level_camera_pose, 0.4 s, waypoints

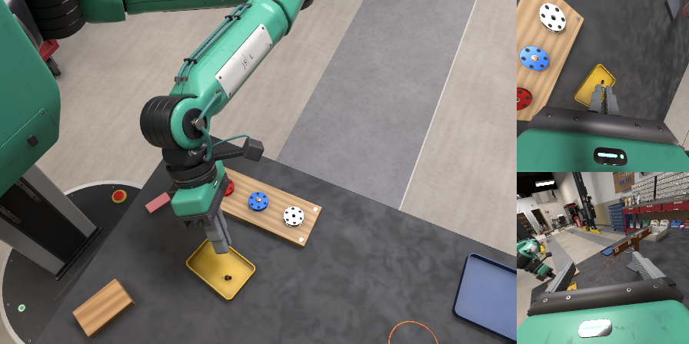R -129 419 -113, 86 10 49, 49 6 -87, 110. L -82 632 235, 23 83 -51, -15 -48 -86, 7. Camera 701, -3 87 50, 100 4 0
R468605222586510549549506413110 L479658309523583449485452414007

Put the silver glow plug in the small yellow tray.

L476661307525580445430476433000
